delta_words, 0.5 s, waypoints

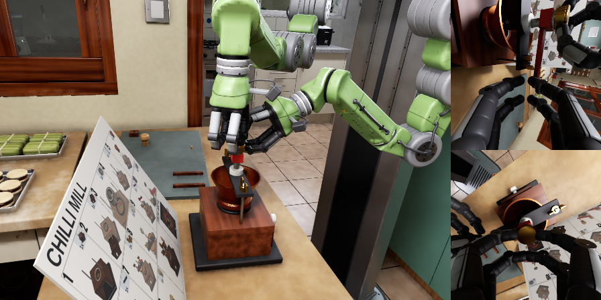R 19 267 590, 0 100 -1, -26 0 -96, 22, tips 20 -17 130, 18 20 130, -18 5 129, -18 -5 129. L 47 293 699, -84 50 -21, -48 -87 -12, 4, tips 18 10 147, 18 -10 147, -18 -10 147, -18 10 147. Base. Camera 490, 2 42 91, 100 -5 0

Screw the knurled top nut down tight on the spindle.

R right 4 down 3 away 8 cw 28 close 15t499518489i502472483m500477482r500524481 L right 0 close 1t500500500i500500500m500500500r500500500 B500500500
